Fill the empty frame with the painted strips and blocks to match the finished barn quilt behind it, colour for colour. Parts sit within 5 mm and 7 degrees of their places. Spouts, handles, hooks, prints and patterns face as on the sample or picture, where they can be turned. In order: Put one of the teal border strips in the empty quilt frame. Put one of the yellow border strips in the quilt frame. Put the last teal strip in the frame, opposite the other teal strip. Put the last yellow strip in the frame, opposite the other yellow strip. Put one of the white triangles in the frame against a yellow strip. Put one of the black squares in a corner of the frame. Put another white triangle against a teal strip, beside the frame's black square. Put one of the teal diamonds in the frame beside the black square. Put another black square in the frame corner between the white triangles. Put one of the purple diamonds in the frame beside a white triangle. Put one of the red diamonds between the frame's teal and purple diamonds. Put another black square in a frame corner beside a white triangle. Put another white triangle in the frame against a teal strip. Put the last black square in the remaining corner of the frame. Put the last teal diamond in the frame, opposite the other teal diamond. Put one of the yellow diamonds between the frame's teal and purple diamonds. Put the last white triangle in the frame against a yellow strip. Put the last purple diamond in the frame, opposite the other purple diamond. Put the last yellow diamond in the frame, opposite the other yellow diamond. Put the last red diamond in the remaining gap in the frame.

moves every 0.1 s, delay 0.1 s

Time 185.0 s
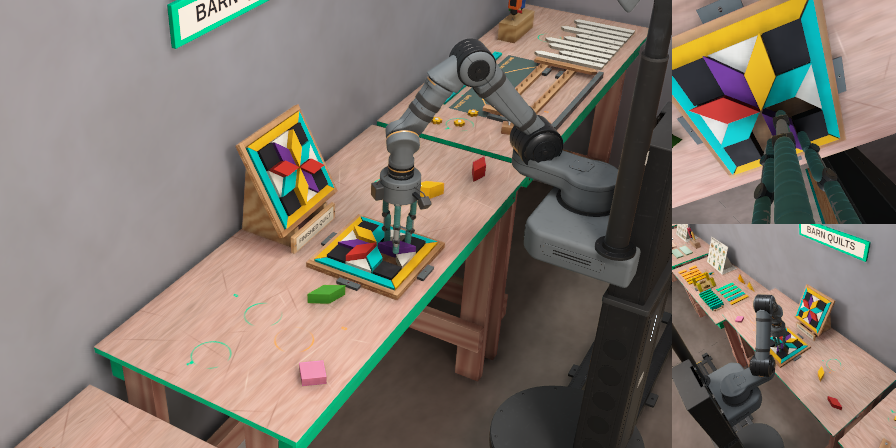C534 R538829729500600500514500599044e577711737

R501505500
hold
hold
hold
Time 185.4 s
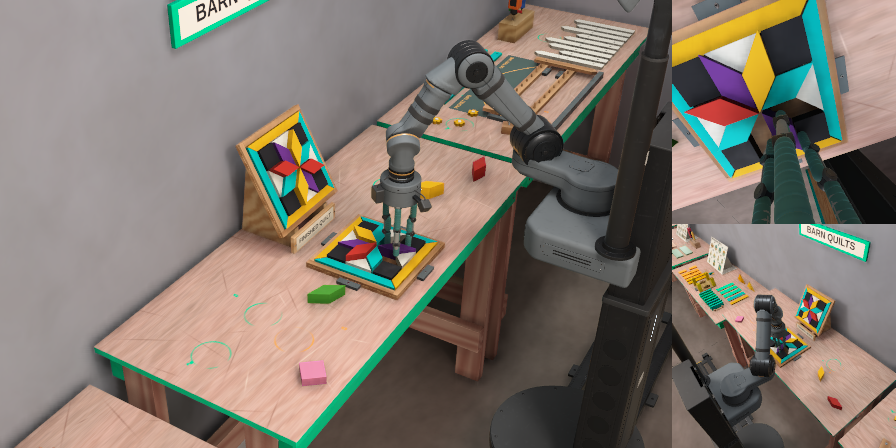C534 R539831729499600500514500599044e576712737

R500500500500500500510
R500500500500500500509
hold
hold
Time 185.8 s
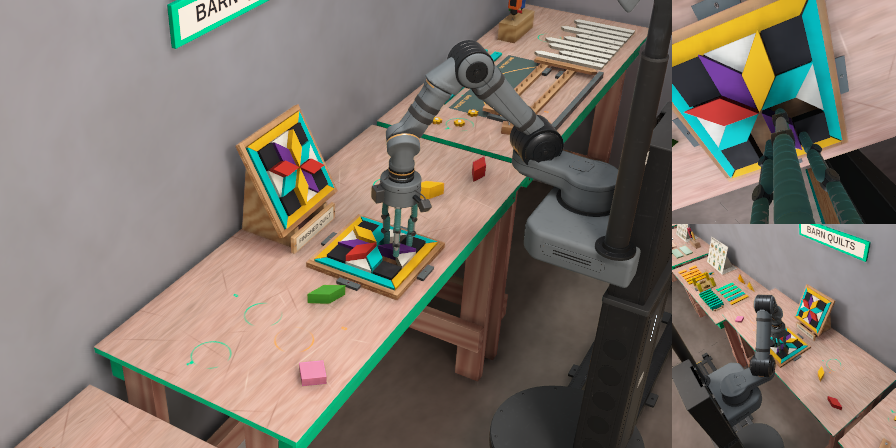C534 R539831729500600500514500599053e576712737

hold
hold
R500495500
R500489500
R500483502
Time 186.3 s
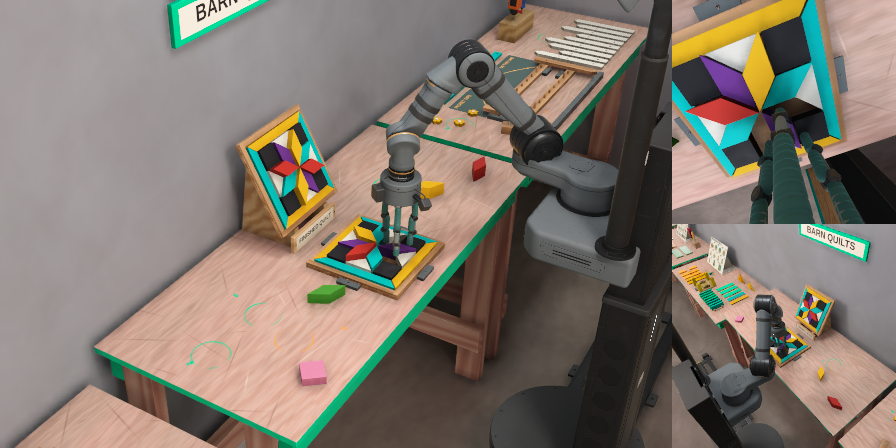C534 R539829729500600500514500599053e576711737

R502480507500499500500
R506483519500498500500
R510488531500496499504
R513493541500495499500
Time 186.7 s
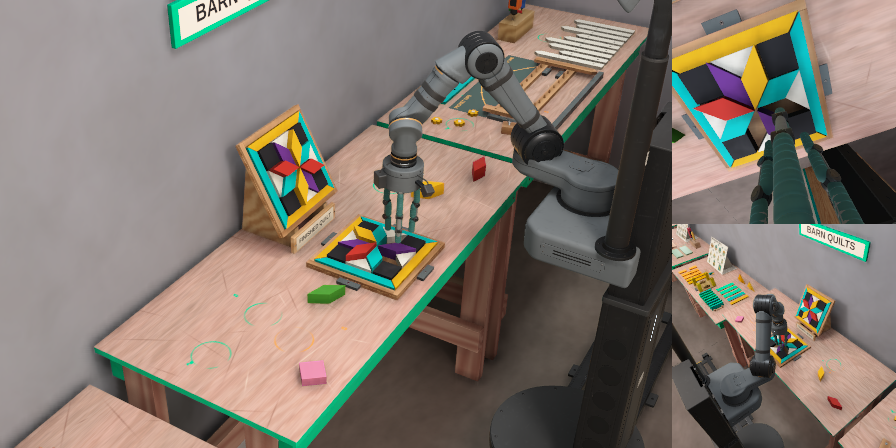C534 R540822734499600500512500599053e582707740

R515496547500494500500
R516498549500494500500
R517500550500494500500
R516500549500494500500
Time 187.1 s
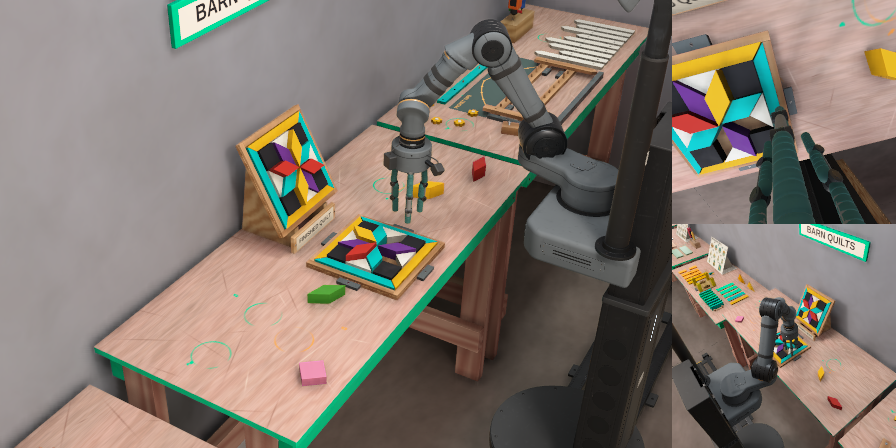C534 R547820754499600500503500600057e589705752

R516500549500494499500
R515500549501494499500
R515501550501494500500
R516500550501494500500
